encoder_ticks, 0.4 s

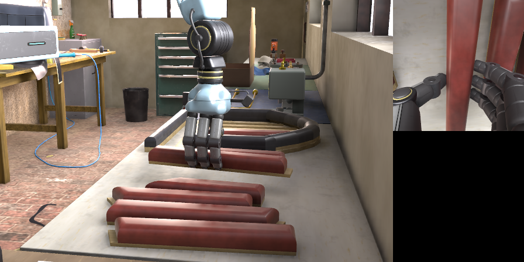R joints -45 51 -22 115 44 23 74, 578 250 70, 0 -3 -100, 9 -100 3, 40, tips 0 -32 174, 30 32 178, 0 31 177, -30 31 177. Torso joints 724. Camera 1007 -845 394, -38 90 -22, 92 39 0
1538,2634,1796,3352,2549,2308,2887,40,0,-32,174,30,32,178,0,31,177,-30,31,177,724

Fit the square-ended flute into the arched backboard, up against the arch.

1418,2602,1735,3324,2512,2386,3001,25,0,-6,165,30,17,174,0,16,173,-30,15,173,724
